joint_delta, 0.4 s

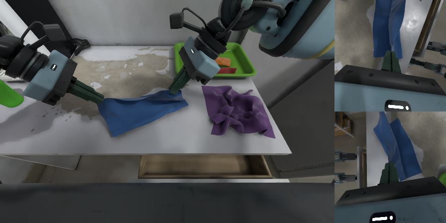R joints 135 34 -88 106 -62 67 -29, 473 -20 245, -15 53 -83, 98 17 -7, 2. L joints 114 65 -62 126 -72 76 -18, 443 192 239, 6 -54 -84, -98 -19 5, 2. Torso joints 239. Base. Head 0 57. Camera 234 0 496, 54 0 -84, 0 -100 0

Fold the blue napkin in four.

R527523499597489459612502 L504533528532562517482502 T498 E499499
